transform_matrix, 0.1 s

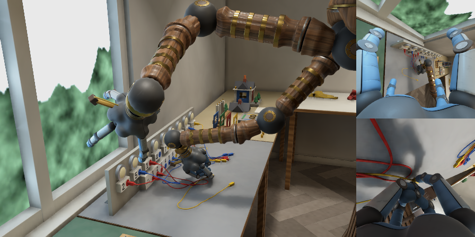R 614 -106 29, -41 -49 -77, -49 -59 64, 0, tips 0 19 150, 13 0 178, 0 -24 110, -14 0 178. L 704 455 439, 61 -61 -51, 56 -13 82, 195, tips 0 110 179, 110 0 179, 0 -110 179, -110 0 179. Base. Camera 186 1275 747, 37 -88 -29, -93 -38 -3
right matrix: 0.766 -0.494 -0.411 0.614 -0.643 -0.591 -0.488 -0.106 -0.002 0.638 -0.770 0.029; gripper: 0.000; thumb: 0.000 0.019 0.150; index: 0.013 0.000 0.178; middle: 0.000 -0.024 0.110; ring: -0.014 0.000 0.178
left matrix: 0.564 0.559 0.608 0.704 0.783 -0.127 -0.609 0.455 -0.263 0.819 -0.510 0.439; gripper: 0.195; thumb: 0.000 0.110 0.179; index: 0.110 0.000 0.179; middle: 0.000 -0.110 0.179; ring: -0.110 0.000 0.179
base: 0.000 0.000 0.000

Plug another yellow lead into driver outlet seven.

right matrix: 0.767 -0.493 -0.412 0.614 -0.642 -0.590 -0.489 -0.106 -0.002 0.639 -0.769 0.048; thumb: 0.000 0.023 0.146; index: -0.003 0.000 0.168; middle: 0.000 -0.026 0.114; ring: 0.001 0.000 0.169
left matrix: 0.564 0.560 0.608 0.704 0.783 -0.127 -0.609 0.455 -0.263 0.819 -0.510 0.439
